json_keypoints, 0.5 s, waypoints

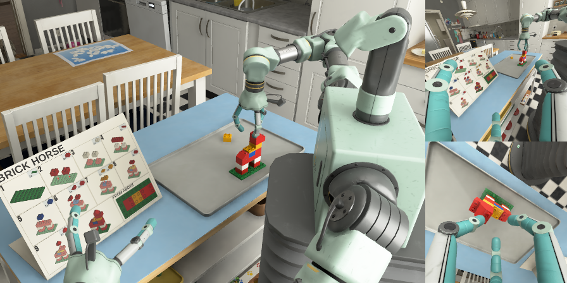R 285 -429 994, 0 0 -100, 56 83 0, 47, tips 0 -31 147, 28 16 146, -27 16 146. L 486 232 1116, 11 -98 -14, -91 -16 38, 142, tips 0 82 147, 71 -41 147, -71 -41 147. Base. Camera 203 729 1676, 15 -83 -54, -98 -19 1
{"right": {"points": [284.6, -428.6, 1113.6, 265.8, -456.8, 993.7, 303.4, -400.9, 993.6], "thumb": [0.0, -31.5, 146.8], "index": [27.6, 16.1, 146.4], "middle": [-27.5, 15.5, 146.4]}, "left": {"points": [472.1, 350.4, 1133.0, 412.0, 219.4, 1147.6, 559.5, 245.2, 1085.4], "thumb": [0.0, 82.0, 146.6], "index": [71.1, -41.0, 146.5], "middle": [-71.1, -41.0, 146.5]}, "base": [0.0, 0.0, 0.000]}

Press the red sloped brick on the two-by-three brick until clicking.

{"right": {"points": [277.7, -434.2, 1143.4, 247.5, -480.1, 1023.0, 309.5, -387.1, 1023.9], "thumb": [0.0, -56.5, 146.9], "index": [49.2, 28.3, 146.4], "middle": [-48.8, 28.4, 146.4]}, "left": {"points": [472.7, 350.1, 1132.7, 412.7, 219.1, 1147.2, 560.1, 245.0, 1085.0]}, "base": [0.0, -0.2, 0.000]}
